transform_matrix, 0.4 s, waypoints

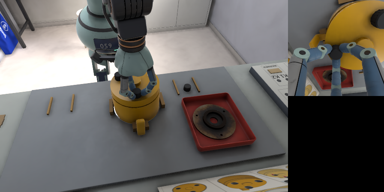R 524 79 142, 1 0 -100, -74 68 0, 20, tips 0 -17 146, 16 7 146, -16 10 146. Base. Camera 881 52 518, -66 9 -74, 16 99 -2
matrix: -0.676 -0.737 0.005 0.524 -0.737 0.676 0.000 0.079 -0.004 -0.004 -1.000 0.142; gripper: 0.020; thumb: 0.000 -0.017 0.146; index: 0.016 0.007 0.146; middle: -0.016 0.010 0.146
base: 0.000 0.000 0.000

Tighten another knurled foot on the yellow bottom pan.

matrix: -0.995 0.098 0.011 0.524 0.098 0.995 -0.001 0.079 -0.011 0.000 -1.000 0.143; gripper: 0.004; thumb: 0.000 -0.008 0.142; index: 0.003 0.002 0.139; middle: -0.003 0.001 0.139
